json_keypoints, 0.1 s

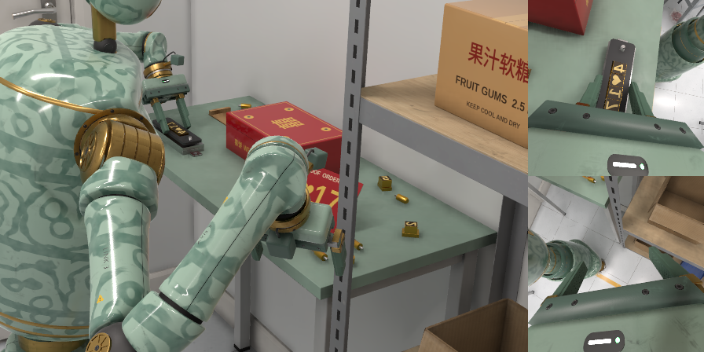R 324 -387 980, 32 43 -84, 80 -60 0, 110. L 349 539 838, 16 -63 -76, -97 -25 1, 47. Base. Camera -57 -1398 1581, 28 87 -40, 95 -30 2
{"right": {"points": [284.9, -439.2, 1081.4, 271.6, -348.3, 980.5, 375.8, -426.1, 980.4]}, "left": {"points": [330.1, 615.1, 929.5, 316.3, 531.1, 838.6, 381.2, 547.6, 838.2]}, "base": [0.0, 0.0, 0.000]}

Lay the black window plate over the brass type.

{"right": {"points": [285.1, -439.2, 1081.3, 271.8, -348.3, 980.4, 376.0, -426.1, 980.4]}, "left": {"points": [330.3, 615.1, 923.1, 321.4, 532.3, 832.2, 376.7, 546.4, 831.8]}, "base": [0.0, -0.1, 0.000]}
